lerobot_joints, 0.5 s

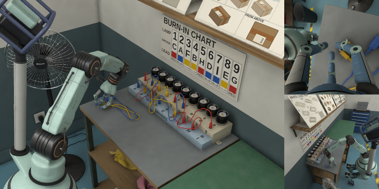R joints -25 30 85 15 79 35, 366 265 36, -51 13 -85, 82 -22 -52, 23, tips 0 -19 147, 17 10 147, -17 10 147. Torso joints 119. Base. Camera -354 -1086 1161, 49 65 -57, 80 -60 0
{"j1.pos": -25.0, "j2.pos": 29.9, "j3.pos": 84.8, "j4.pos": 14.9, "j5.pos": 79.4, "j6.pos": 34.6, "grip.pos": 16, "thumb_x.pos": 0.0, "thumb_y.pos": -19.3, "thumb_z.pos": 146.9, "index_x.pos": 16.7, "index_y.pos": 9.6, "index_z.pos": 146.9, "middle_x.pos": -16.7, "middle_y.pos": 10.0, "middle_z.pos": 146.7, "t1.pos": 118.8, "forward.pos": 0.0, "left.pos": 0.0, "turn_left.pos": 0.0}

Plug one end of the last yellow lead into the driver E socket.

{"j1.pos": -24.7, "j2.pos": 31.6, "j3.pos": 85.5, "j4.pos": 15.1, "j5.pos": 77.4, "j6.pos": 33.8, "grip.pos": 16, "thumb_x.pos": 0.0, "thumb_y.pos": -19.3, "thumb_z.pos": 146.9, "index_x.pos": 16.7, "index_y.pos": 9.7, "index_z.pos": 146.8, "middle_x.pos": -16.8, "middle_y.pos": 10.2, "middle_z.pos": 146.7, "t1.pos": 118.7, "forward.pos": 0.1, "left.pos": 0.0, "turn_left.pos": 0.0}
